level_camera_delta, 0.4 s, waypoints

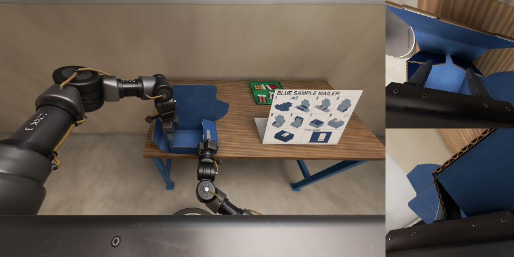R 76 607 411, 9 3 100, -39 92 0, 2. L -115 622 428, 0 100 4, -1 -4 100, 72. Base. Head 0 54. Camera 710, 0 81 59, 100 0 0

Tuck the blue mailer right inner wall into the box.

R501497500501500500498 L507507497496502500493 B500500500 E499500
